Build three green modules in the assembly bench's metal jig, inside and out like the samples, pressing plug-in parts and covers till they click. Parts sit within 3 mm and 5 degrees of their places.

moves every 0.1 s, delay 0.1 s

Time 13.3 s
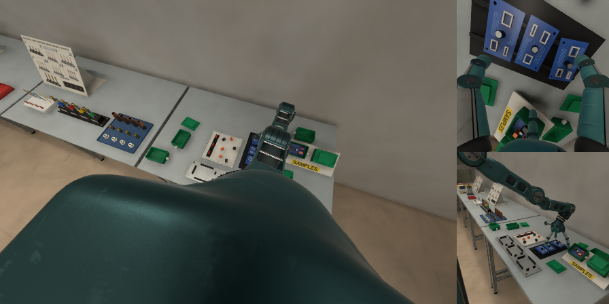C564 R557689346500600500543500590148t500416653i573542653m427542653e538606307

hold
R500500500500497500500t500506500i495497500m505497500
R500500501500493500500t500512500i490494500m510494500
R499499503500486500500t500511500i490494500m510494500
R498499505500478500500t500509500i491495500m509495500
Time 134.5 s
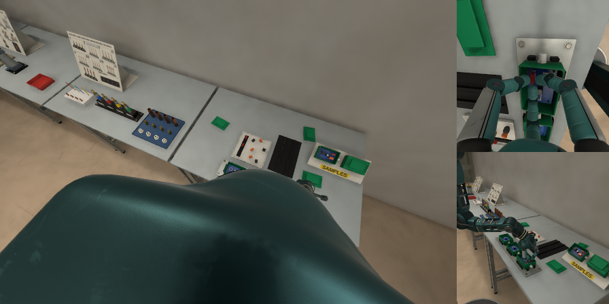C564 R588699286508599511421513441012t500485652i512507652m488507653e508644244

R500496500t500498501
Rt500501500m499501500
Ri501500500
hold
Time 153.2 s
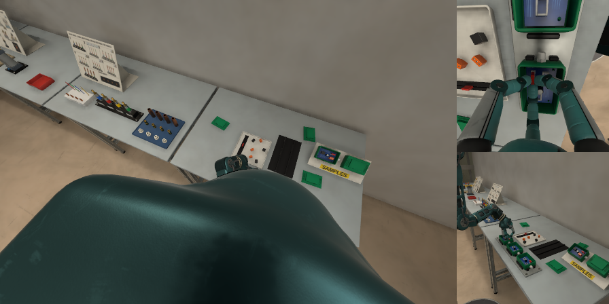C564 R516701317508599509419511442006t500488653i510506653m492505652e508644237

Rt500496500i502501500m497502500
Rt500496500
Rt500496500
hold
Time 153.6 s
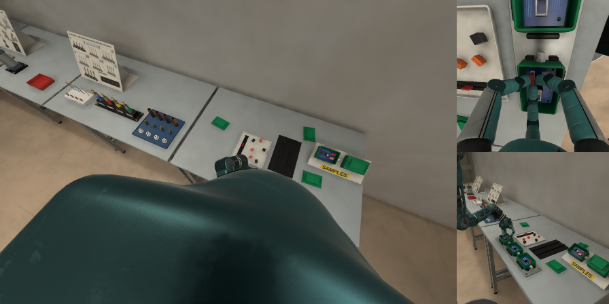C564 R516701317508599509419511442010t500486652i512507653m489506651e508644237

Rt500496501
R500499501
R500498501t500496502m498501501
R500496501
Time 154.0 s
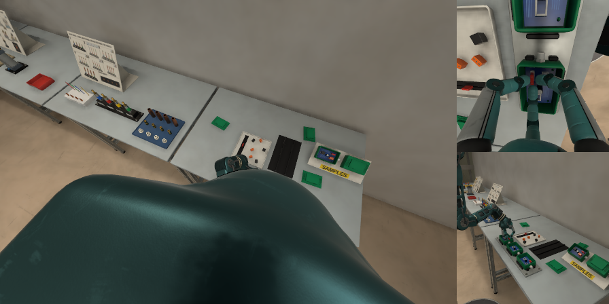C564 R516701317508599509419511442012t500485651i512507653m489506652e508644237

R500494501
R500493500
R500493500
Rt500499501m501500500
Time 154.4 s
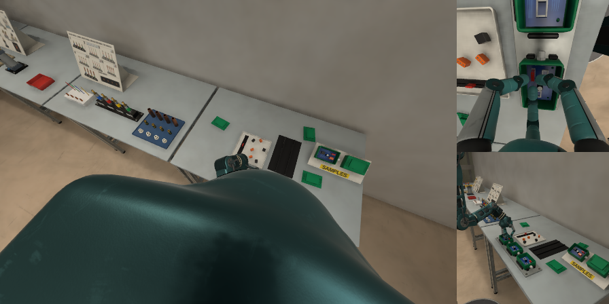C564 R516698317508599509419511442014t500483653i512507653m487507652e508644237

Rt500502500i501501500m500500499
Rm499500500
hold
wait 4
R503499500497500502500t500506499i495497499m504498500
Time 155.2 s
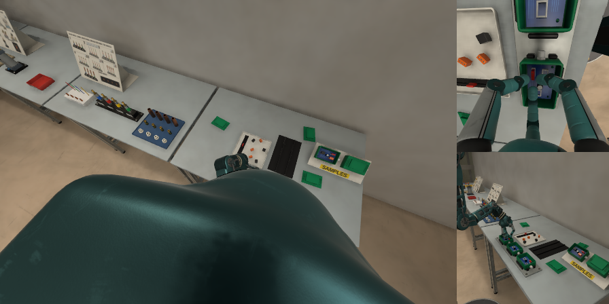C564 R516698317508599509419511442014t500484653i513508653m487508652e508644237

R506499499495500504500
R507498499494500505500t500505500i495497500m504498500
R506499499495500505500t500504500i496497500m504498500
R504499500497500503500t500504500i496498500m504498500
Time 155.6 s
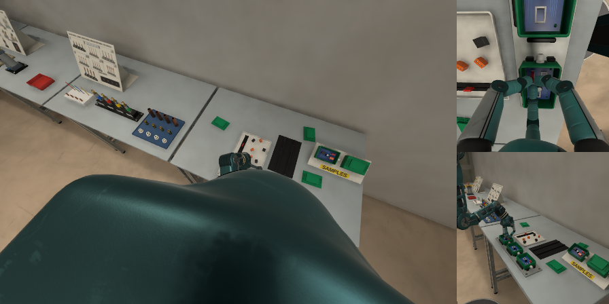C564 R518697317502600502419503441004t500490652i509505653m490506652e507644239

R501500500t500505500i496497500m504498500
R500503500t500503500i498499499
R500507500t500504498i494496497m506497497
R500510500t500505497i493496496m507496496
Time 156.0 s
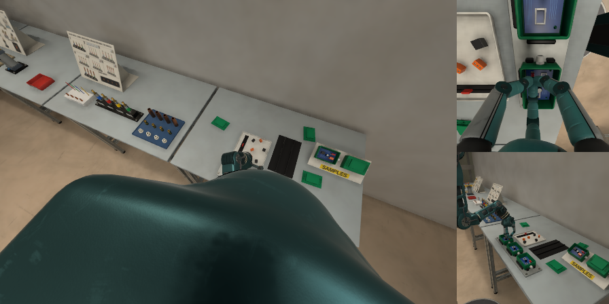C564 R519698317500600500419500441000t500492653i507504654m492504653e507644241

R500511500m506497497
R501513499
R502514498t500507497i490494495m508496497
R502514498t500513493i482490489m514492492
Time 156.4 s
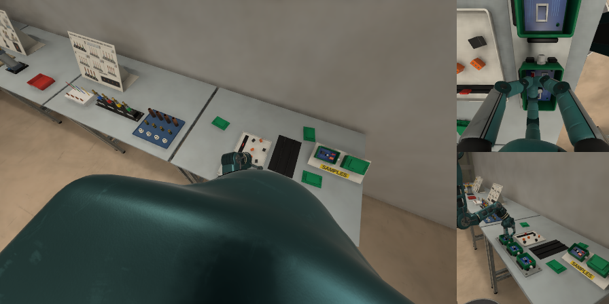C564 R519700318500600502419501441000t500492653i507504653m495503651e508644242

Rt500518490i477487484m519489488
Rt500516491i480488486m517490490
Rt500516491i479488485m518490490
Rm518490489
R503508498t500508494i487492490m510494494
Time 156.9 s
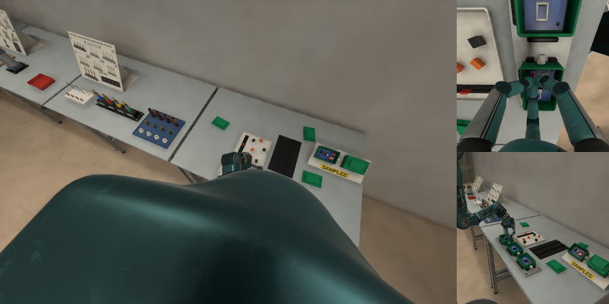C564 R519700319500600502419501441000t500493652i506504653m495503650e508644242

R503502498t500494498i502501497m495503500
R503491498t500484500i513508499m485509502
R501480499t500484501i514508500m485509502
R500477499
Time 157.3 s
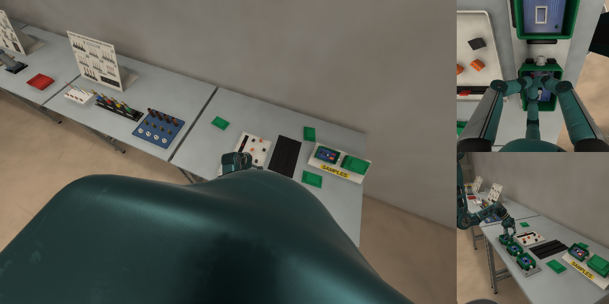C564 R519698317500600500419500441006t500487651i509505651m491505650e507644240

R499484499
R499492500m498501501
Ri501501500
R501500501
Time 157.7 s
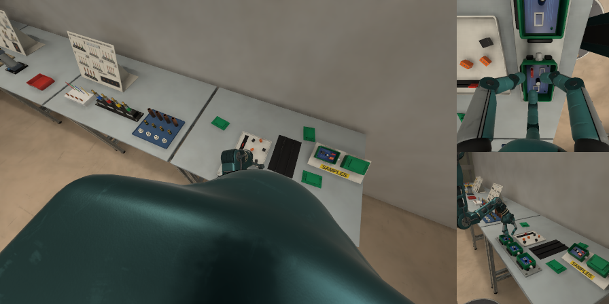C564 R519691317500600501419501441031t500476653i520512652m479512652e507644241

hold
B500500501
B500500509
B500500523
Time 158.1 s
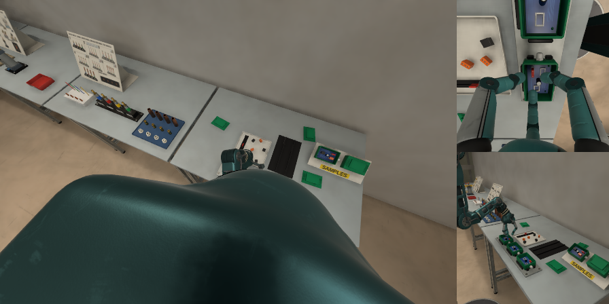C564 R519691317500600500419500441032t500476653i521512652m479512653e507644241

R499500500 B500500540
B500500555
B500500565
R499500500 B500500571
